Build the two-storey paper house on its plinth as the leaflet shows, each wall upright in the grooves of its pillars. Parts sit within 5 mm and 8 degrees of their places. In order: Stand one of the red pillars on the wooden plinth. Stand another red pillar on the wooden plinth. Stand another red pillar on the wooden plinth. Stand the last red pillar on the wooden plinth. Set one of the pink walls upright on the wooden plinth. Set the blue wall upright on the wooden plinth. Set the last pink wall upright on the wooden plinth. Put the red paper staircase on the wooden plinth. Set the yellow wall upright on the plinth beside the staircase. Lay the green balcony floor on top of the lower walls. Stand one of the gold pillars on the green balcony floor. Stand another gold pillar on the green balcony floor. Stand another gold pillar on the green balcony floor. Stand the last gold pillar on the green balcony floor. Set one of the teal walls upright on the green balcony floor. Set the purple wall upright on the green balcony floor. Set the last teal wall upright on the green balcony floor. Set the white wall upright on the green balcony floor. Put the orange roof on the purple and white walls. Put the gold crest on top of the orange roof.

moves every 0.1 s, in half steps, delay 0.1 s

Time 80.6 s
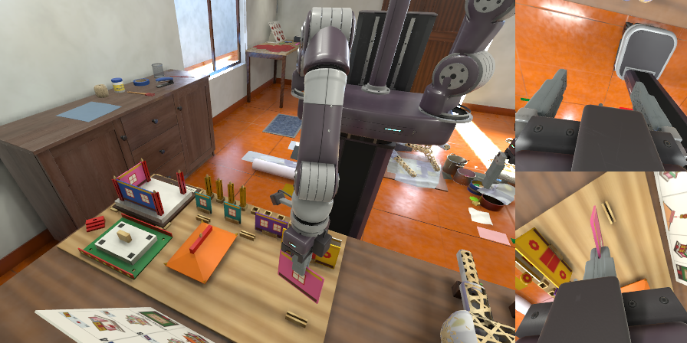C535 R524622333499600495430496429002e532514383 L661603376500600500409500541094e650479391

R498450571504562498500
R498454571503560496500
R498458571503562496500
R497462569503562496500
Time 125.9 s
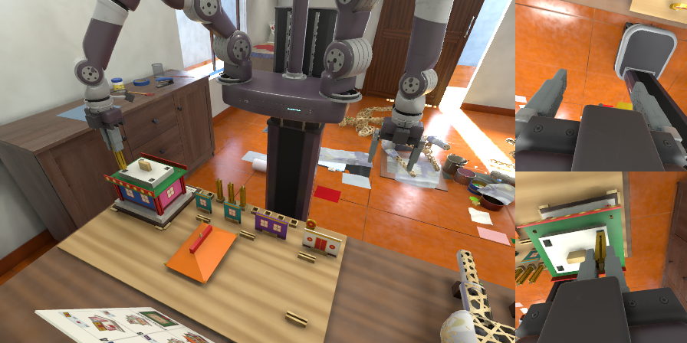C535 R390602422500600499409500541015e428494450 L596603405500600499409500541094e585479421

hold
hold
R501502502
R501506502
R501508502
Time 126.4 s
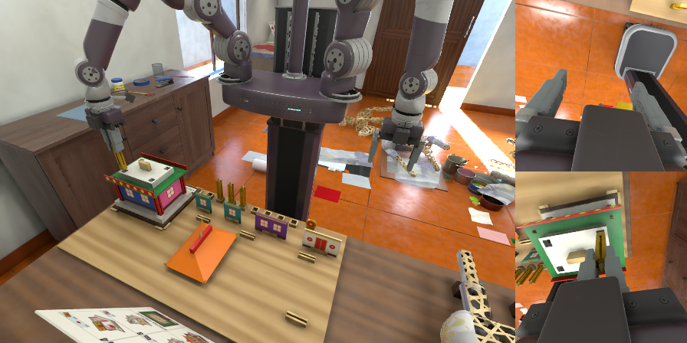C535 R390603422500600499409500541015e428494450 L595603405500600499409500542094e585479421

R501510502
R501510502
R501510502
R501510502
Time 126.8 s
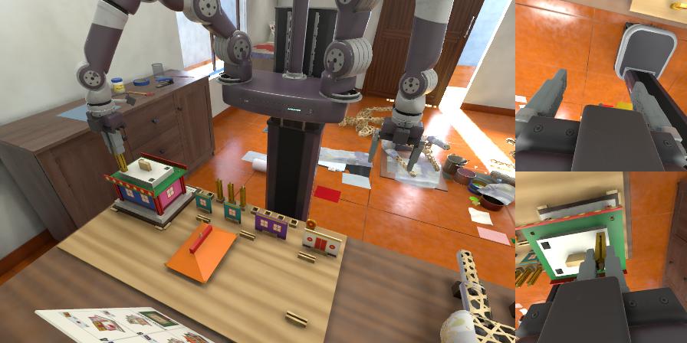C535 R390606422500600499409500541015e427496449 L595603405500600499409500542094e585479421

R503510501
R503510501
R501510502
R501508502
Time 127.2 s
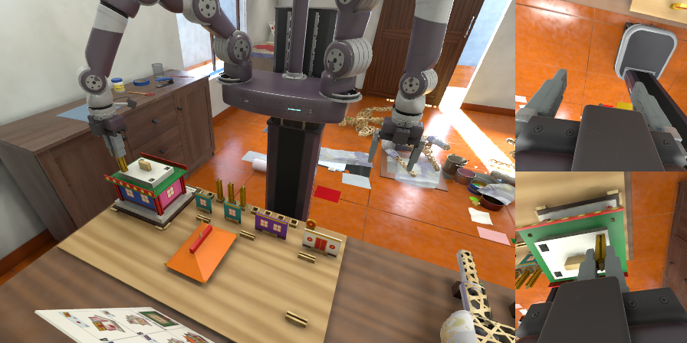C535 R390608422500600499409500541015e426497449 L596603405500600499409500542094e585479421

R501508502
hold
R501500502500500500519
hold
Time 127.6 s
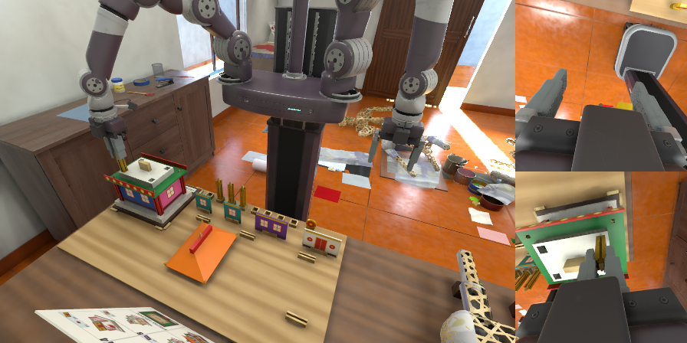C535 R390609422500600499409500541015e426498448 L596603405500600499409500542094e585479421

hold
hold
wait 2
R501474502
R503446501
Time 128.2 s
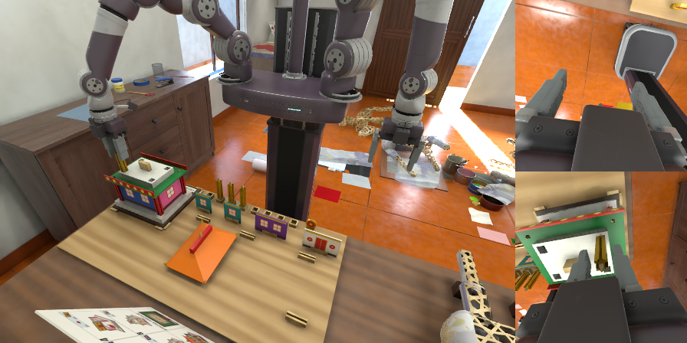C535 R390609422500600499409500541034e426497449 L595603405500600499409500542094e585479421

R513418503
R534412505
R571448506
R605496507
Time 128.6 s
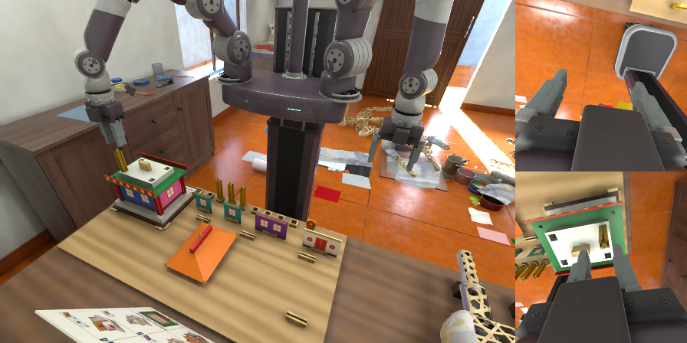C535 R393595422499600499409500541034e432488452 L595603405500600499409500542094e585479421

R621526508
R621538508500500500503
R620546510
R617550509
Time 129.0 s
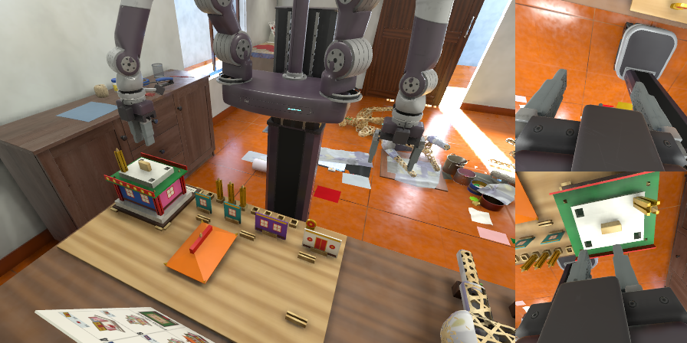C535 R416598423498600499409499541037e443482451 L596603405500600499409500542094e585479421

R615552508
R613556509
R613560509
R611564510
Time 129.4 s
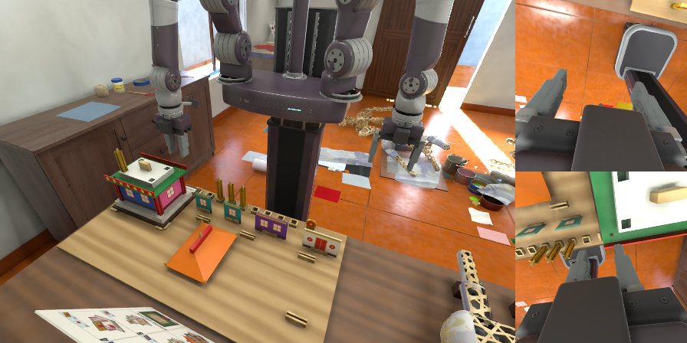C535 R440609425498600499409499541037e452486443 L596603405500600499409500542094e585479421

R604568510
R592572509
R564562507
R535546502
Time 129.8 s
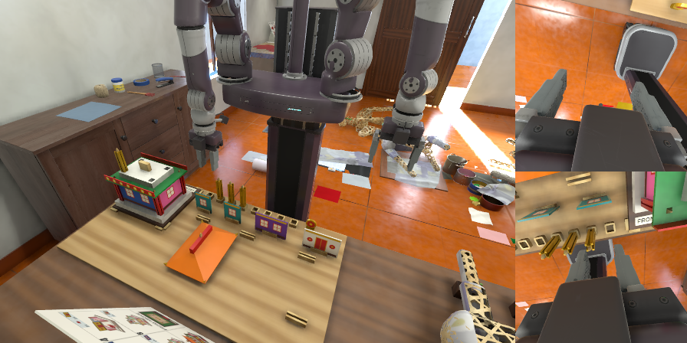C535 R463626427498600500409499541037e466500429 L596603405500600499409500542094e585479421

R513526504
hold
R501498502499500498500
R500498500
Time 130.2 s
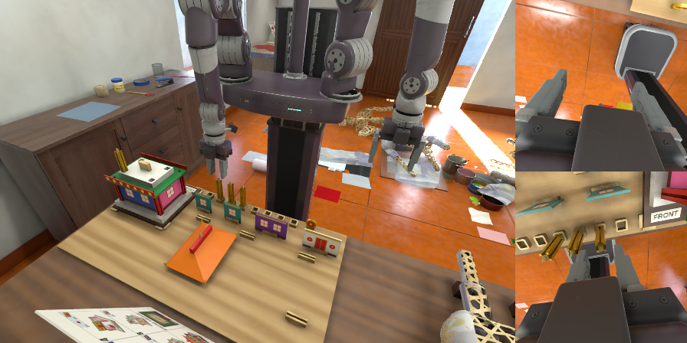C535 R466631427499600499409499541037e467503427 L596603405500600499409500542094e585479421

hold
R499504503
R499522503
R498540501
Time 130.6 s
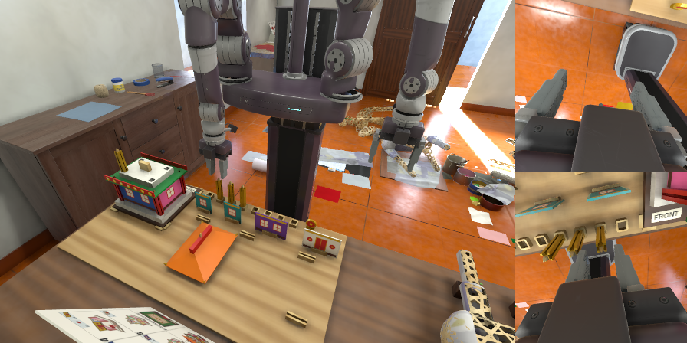C535 R467631427499600499409500541037e467504427 L596603405500600499409500542094e585479421

R500548500
R500546500
R499528503
R499510503
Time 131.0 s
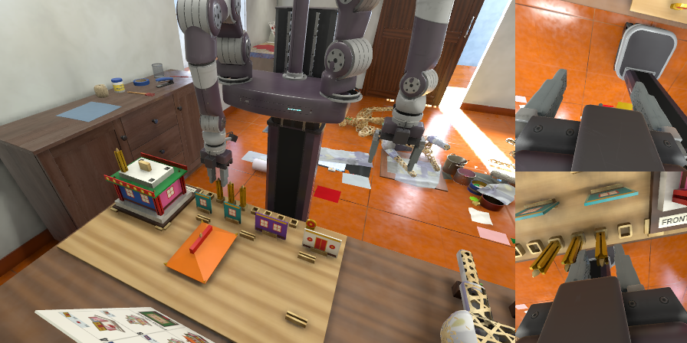C535 R466640426500600499409500541037e466513423 L596603405500600499409500542094e585479421

hold
hold
R499498503499498498463
hold
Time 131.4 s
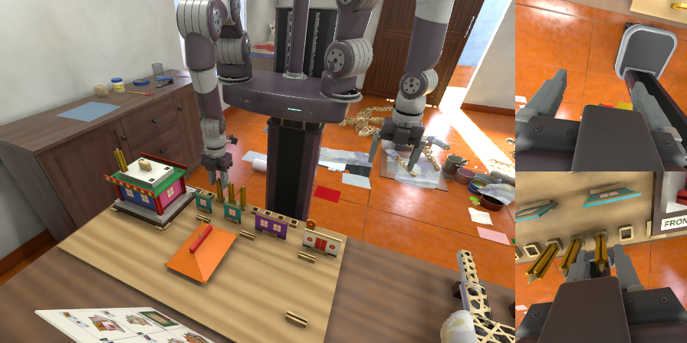C535 R466642427500600499409500541037e465515423 L596603405500600499409500542094e585479421

R498498501500500500500
hold
hold
R501500502
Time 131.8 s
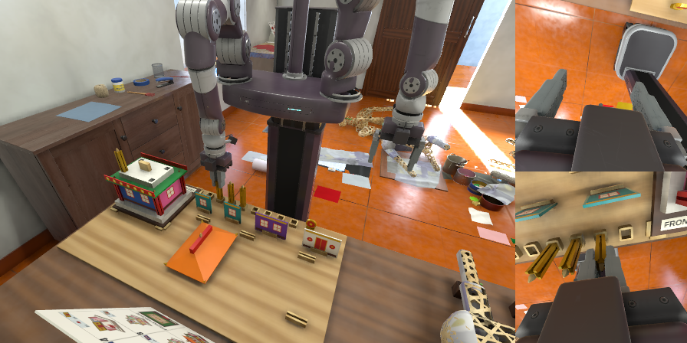C535 R466642427500600499409500541015e465515423 L596603405500600499409500542094e585479421

hold
hold
hold
R499472503
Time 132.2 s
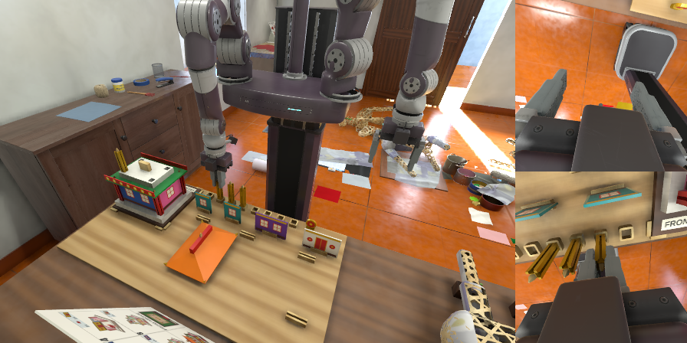C535 R466642427500600499409500541015e465515423 L596603405500600499409500542094e585479421

R499442503
R498406501
R493384499
R466380491
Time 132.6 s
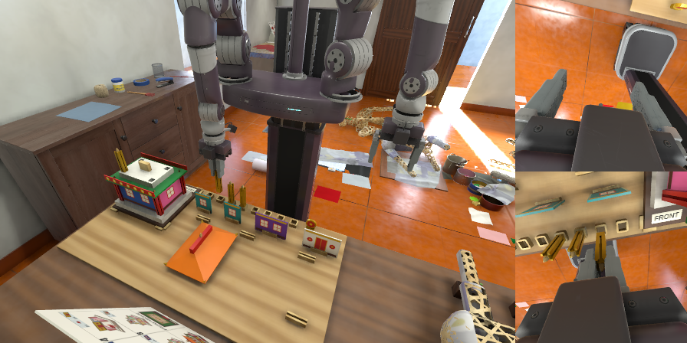C535 R466627426500600498409500541015e466503427 L596603405500600500409500542094e585479421

R434394480
R406412470
R389428463
R379444461
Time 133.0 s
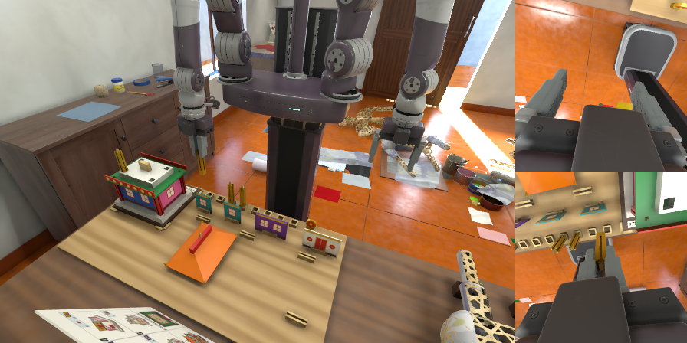C535 R452606421501600499409501541015e461483442 L596603405500600499409500542094e585479421

R374458461
R374476461
R380494463
R412514473
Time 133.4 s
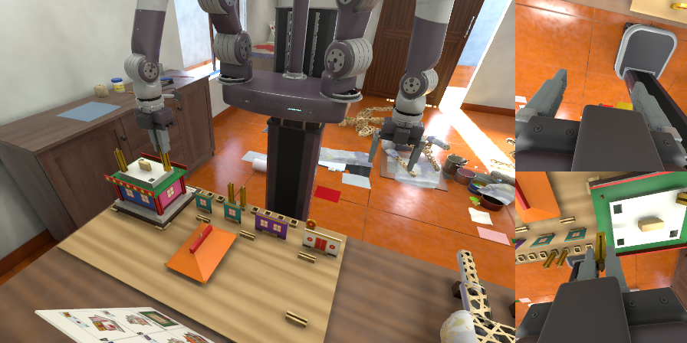C535 R426598413501600499409501541015e450482445 L596603405500600499409500542094e585479421

R449526484
R478520493
hold
R499498503
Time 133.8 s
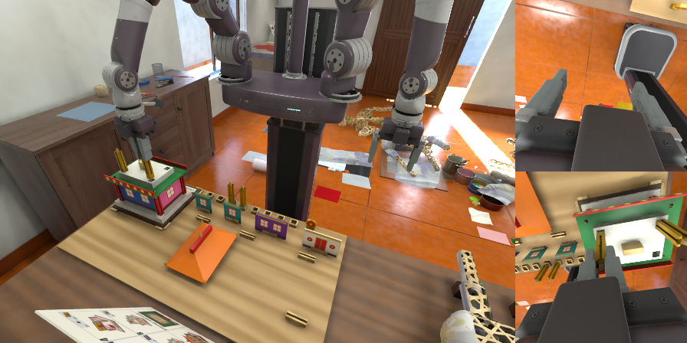C535 R416603409500600500409500541015e442489442 L595603405500600499409500541094e585479421

hold
R498500501500502500500
R500502500
R501506502
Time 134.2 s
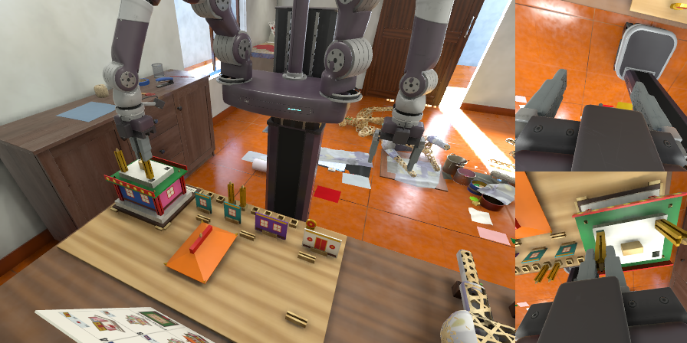C535 R416603410500600499409500542015e442489442 L596603405500600499409500541094e585479421

R501508502
R501508502
R501510502
R501510502
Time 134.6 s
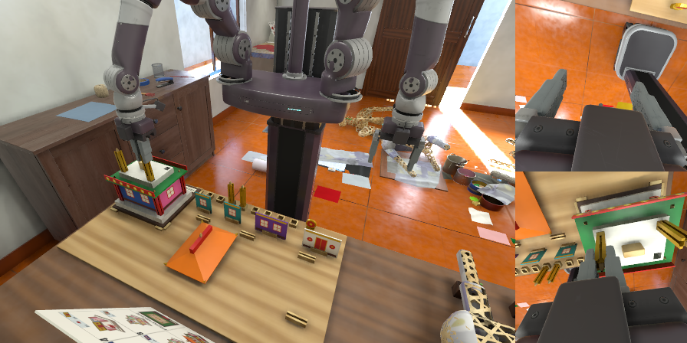C535 R416605409500600499409500542015e442490441 L596603405500600499409500542094e585479421

R501510502
R501510502
R499510503
R499510503
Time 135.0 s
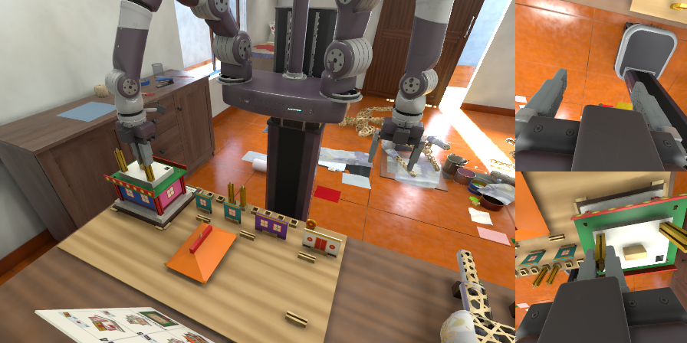C535 R416607409500600499409500542015e441492440 L596603405500600499409500542094e585479421

R501510502
R501510502
hold
R501500502500500500519
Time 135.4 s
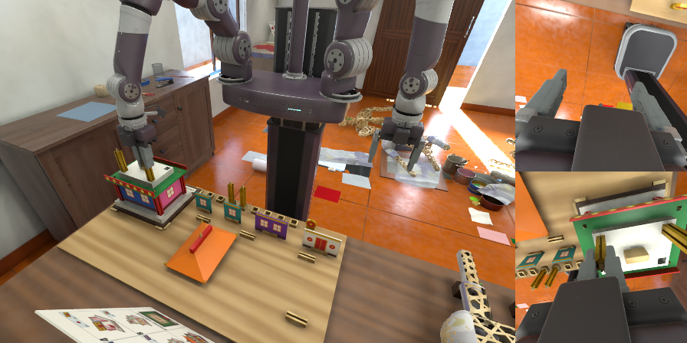C535 R416610409500600499409500542015e440494439 L596603405500600499409500542094e585479421

hold
hold
hold
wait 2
R499476503
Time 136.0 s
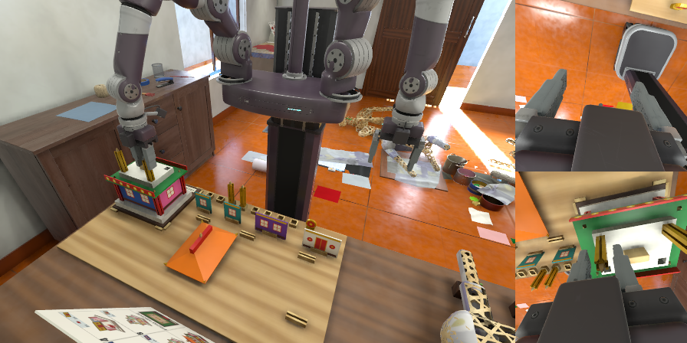C535 R416610409500600500409500542034e440494439 L596603405500600499409500542094e585479421

R501448502
R513420504
R534412509
R571448515
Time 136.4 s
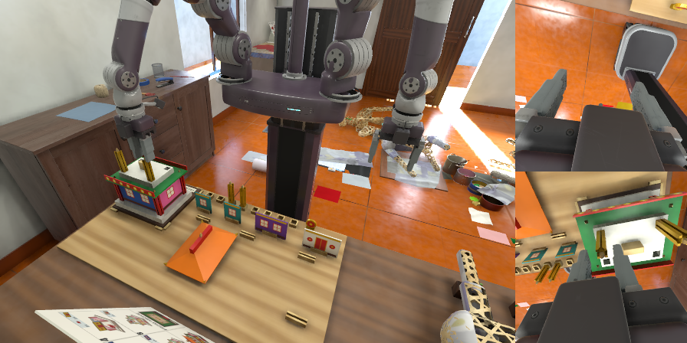C535 R417600410500600499409500542034e444487443 L595603405500600500409500542094e585479421

R604494523500500500503
R618532525
R617548525
R611560524
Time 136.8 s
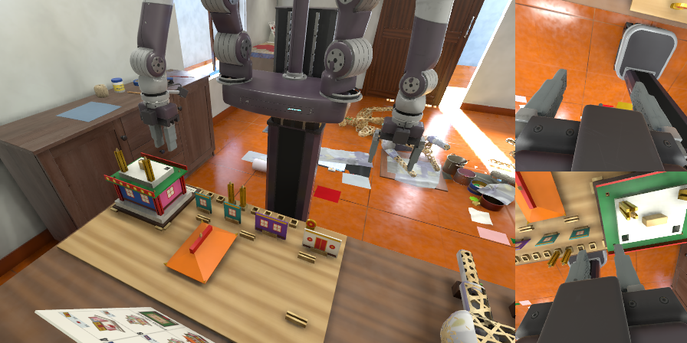C535 R436596413499600499409499542037e455480446 L596603405500600499409500542094e585479421

R607566524
R605570525
R602574524
R595580523
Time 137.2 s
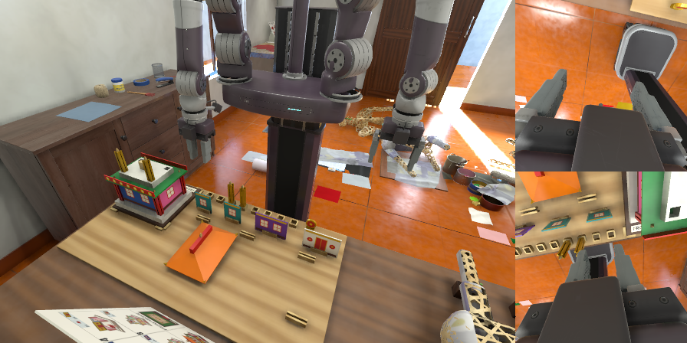C535 R459610418499600499409499542037e465486438 L596603405500600499409500542094e585479421

R583582520
R557572515
R530552509
R511526503
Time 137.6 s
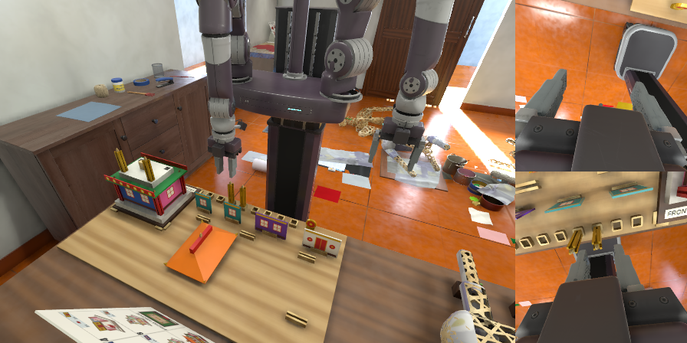C535 R476627422499600500409499542037e476500427 L596603405500600499409500542094e585479421

R502508504
hold
R499500503
hold
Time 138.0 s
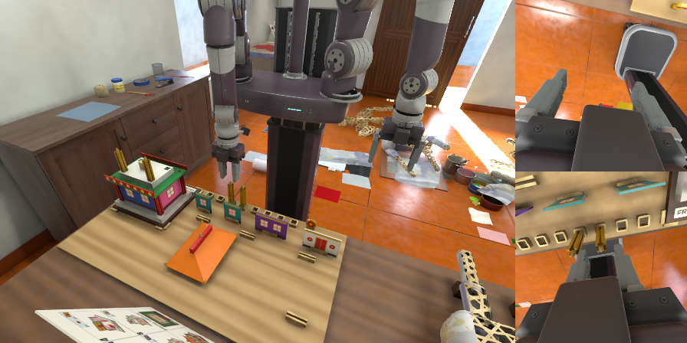C535 R477630422500600499409500542037e477503425 L596603405500600499409500542094e585479421

hold
R498500501
hold
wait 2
R499522503
